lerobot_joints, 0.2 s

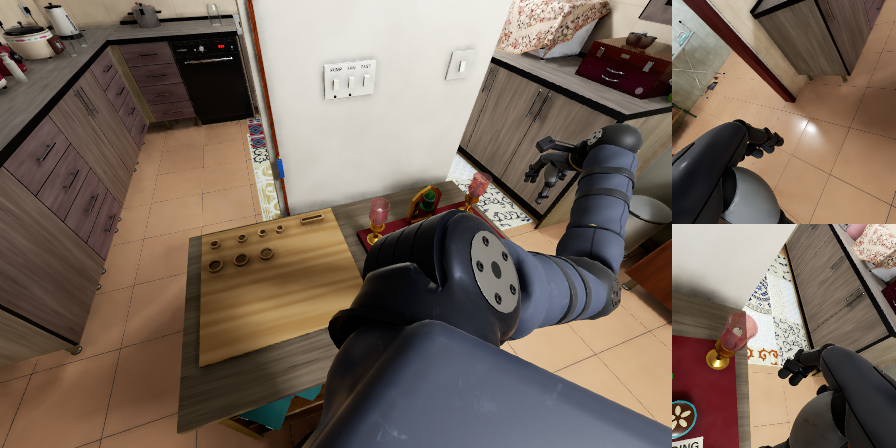R joints -51 35 108 69 52 -76 -16, -112 -822 260, 0 0 -100, 26 -97 0, 73, tips 15 2 124, 24 90 126, 7 91 126, -10 40 66, -22 39 60. L joints 60 92 -67 141 52 -69 69, 400 340 297, 0 0 -100, -98 -20 0, 96, tips 15 12 123, 21 -106 124, 4 -106 125, -13 -107 122, -28 -104 102. Torso joints 815. Base. Head -61 47. Camera 88 -70 726, 33 -60 -73, -88 -48 0
{"right_j1.pos": -50.9, "right_j2.pos": 35.2, "right_j3.pos": 108.3, "right_j4.pos": 68.6, "right_j5.pos": 52.0, "right_j6.pos": -75.6, "right_j7.pos": -15.8, "right_grip.pos": 76, "right_thumb_x.pos": 14.8, "right_thumb_y.pos": 2.4, "right_thumb_z.pos": 124.4, "right_index_x.pos": 24.2, "right_index_y.pos": 90.4, "right_index_z.pos": 125.7, "right_middle_x.pos": 6.6, "right_middle_y.pos": 91.0, "right_middle_z.pos": 125.7, "right_ring_x.pos": -10.1, "right_ring_y.pos": 40.3, "right_ring_z.pos": 65.9, "right_little_x.pos": -21.6, "right_little_y.pos": 38.7, "right_little_z.pos": 59.8, "left_j1.pos": 60.3, "left_j2.pos": 92.3, "left_j3.pos": -66.7, "left_j4.pos": 141.2, "left_j5.pos": 51.7, "left_j6.pos": -68.8, "left_j7.pos": 68.7, "left_grip.pos": 100, "left_thumb_x.pos": 15.1, "left_thumb_y.pos": 12.0, "left_thumb_z.pos": 123.1, "left_index_x.pos": 21.1, "left_index_y.pos": -105.7, "left_index_z.pos": 124.2, "left_middle_x.pos": 4.0, "left_middle_y.pos": -106.2, "left_middle_z.pos": 125.3, "left_ring_x.pos": -12.5, "left_ring_y.pos": -106.9, "left_ring_z.pos": 121.5, "left_little_x.pos": -28.1, "left_little_y.pos": -104.4, "left_little_z.pos": 102.2, "t1.pos": 815.4, "forward.pos": 0.0, "left.pos": 0.0, "turn_left.pos": 0.0, "pan.pos": -61.5, "tilt.pos": 47.1}

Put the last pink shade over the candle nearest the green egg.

{"done": true}
